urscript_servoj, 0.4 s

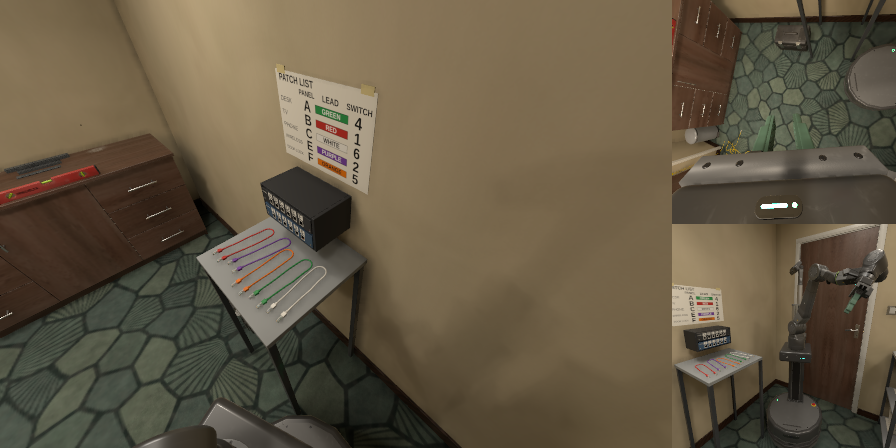R joints -44 33 58 -30 96 -41, 557 247 419, 26 -44 -86, -95 4 -31, 24. Torso joints 520. Base. Head -67 42. Camera -136 -75 718, 28 -69 -67, -92 -38 0
servoj([-0.7663, 0.5800, 1.0117, -0.5223, 1.6708, -0.7159])
rq_move(198)
set_torso([0.520])
set_base([0.000, 0.000, 0.0000])
set_head([-1.1772, 0.7319])

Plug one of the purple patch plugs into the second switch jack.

servoj([-0.5242, 0.6236, 1.0031, -0.4009, 1.6372, -0.4662])
set_base([0.000, 0.000, 0.0006])
